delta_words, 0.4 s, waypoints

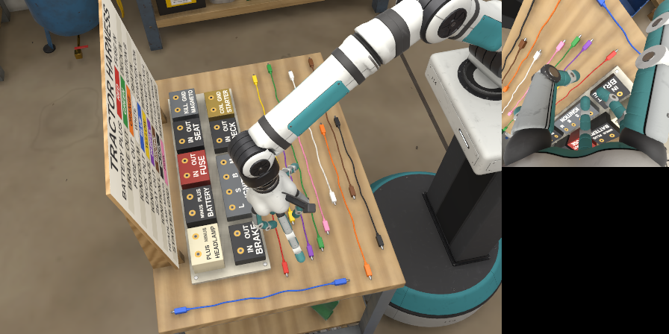R 21 1027 542, 23 97 1, -97 23 -1, 40, tips 0 -28 147, 113 -37 129, 17 23 146, -17 23 146, -113 -37 129. Base. Camera 1171, -4 84 55, 100 5 0

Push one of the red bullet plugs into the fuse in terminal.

R right 1 down 26 near 15 tipnear 1 cw 26 tipright 5i500500500m500500500r500500500l500500500 B500500500
